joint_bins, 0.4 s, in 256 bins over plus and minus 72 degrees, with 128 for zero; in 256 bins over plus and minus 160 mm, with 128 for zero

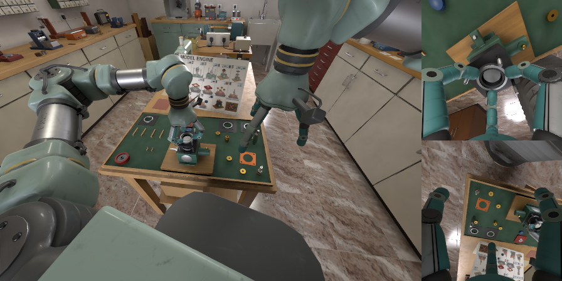R joints 111 14 -76 104 -111 128 140, 383 -3 292, 0 0 -100, 0 100 0, 142, tips 0 -82 147, 71 41 147, -71 41 147. L joints 98 55 -89 121 -120 114 -47, 415 256 141, 1 -1 -100, 25 -97 1, 45, tips 0 31 134, 26 -15 132, -27 -14 132. Torso joints 280. Base. Head 22 47. Camera 99 31 534, 63 25 -74, 37 -93 0

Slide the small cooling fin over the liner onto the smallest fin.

128 128 128 128 128 128 128 255 128 128 128 128 128 128 128 128 128 122 129 128 128 127 122 129 54 128 128 128 128 128 128 128 128 128 128 128 128 128 128 128
